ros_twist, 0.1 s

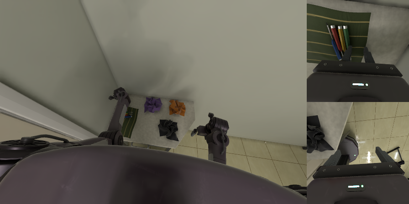R 345 -278 905, 0 0 -100, 0 -100 0, 110. L 515 305 831, 0 0 -100, 100 1 0, 36. Base. Head 9 57. Camera 123 11 1597, 53 8 -84, 15 -99 0

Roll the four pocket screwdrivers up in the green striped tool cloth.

right_twist: {linear: {x: 0.000, y: 0.000, z: 0.000}, angular: {x: 0.00, y: 0.00, z: 0.00}}
right_gripper: {position: 0.110}
left_twist: {linear: {x: 0.001, y: -0.001, z: -0.042}, angular: {x: 0.00, y: 0.00, z: 0.00}}
left_gripper: {position: 0.036}
cmd_vel: {linear: {x: 0.000, y: 0.000}, angular: {z: 0.00}}
head: {pan: 0.00, tilt: 0.00}
